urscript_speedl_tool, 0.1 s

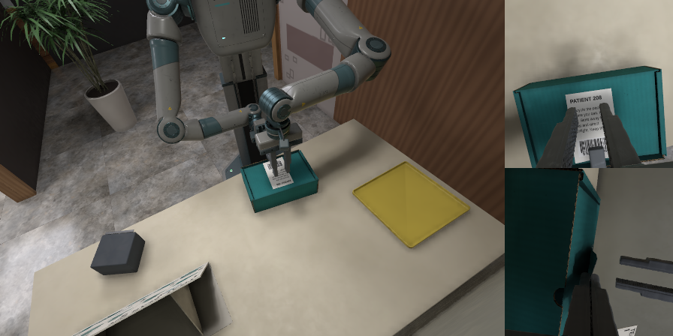R -17 692 635, 27 18 -95, 5 -98 -17, 0. L 7 643 553, 0 100 0, -96 0 -28, 30. Base. Camera 790, -10 74 66, 99 14 0

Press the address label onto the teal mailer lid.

speedl(in_tool([0.000, 0.000, 0.000, 0.00, 0.00, 0.00]), a=5) # right
rq_move(255) # right
speedl(in_tool([0.000, -0.001, 0.115, 0.00, 0.00, 0.00]), a=5) # left
rq_move(195) # left
set_base([0.000, 0.000, 0.00])
